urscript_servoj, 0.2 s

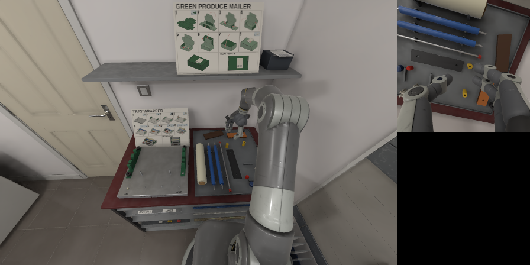R joints 6 40 3 77 -16 78 -48, 693 -4 183, -4 14 -99, 94 34 1, 44, tips 0 -38 176, 30 29 178, 0 29 178, -30 123 158. Torso joints 763. Base. Camera 22 165 816, 72 7 -69, 10 -99 0
servoj([0.1033, 0.6936, 0.0566, 1.3500, -0.2712, 1.3583, -0.8395])
rq_move(181)
set_thumb([0.000, -0.038, 0.176])
set_index([0.030, 0.029, 0.178])
set_middle([0.000, 0.029, 0.178])
set_ring([-0.030, 0.123, 0.158])
set_torso([0.763])
set_base([0.000, 0.000, 0.0000])

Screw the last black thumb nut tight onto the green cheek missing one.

servoj([0.1149, 0.7269, 0.0319, 1.2929, -0.2271, 1.3730, -0.7380])
rq_move(196)
set_thumb([0.000, -0.033, 0.176])
set_index([0.030, 0.026, 0.178])
set_middle([0.000, 0.026, 0.178])
set_ring([-0.030, 0.125, 0.157])
set_base([0.000, 0.000, 0.0002])
